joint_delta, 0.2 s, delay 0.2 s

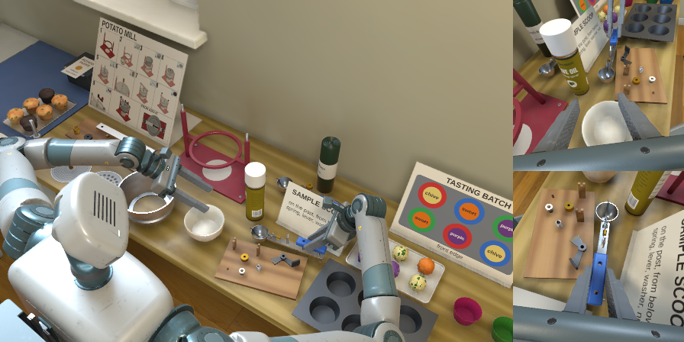R joints 56 33 -48 88 -93 93 -59, 633 -137 72, -13 50 -85, 97 23 -1, 24. L joints 48 65 -56 132 -108 47 3, 536 175 141, 40 -65 -64, -85 -53 0, 68. Torso joints 762. Base. Camera -191 -546 1317, 56 41 -72, 60 -80 1

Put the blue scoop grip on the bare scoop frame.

R499499499495496496497494 B500500500
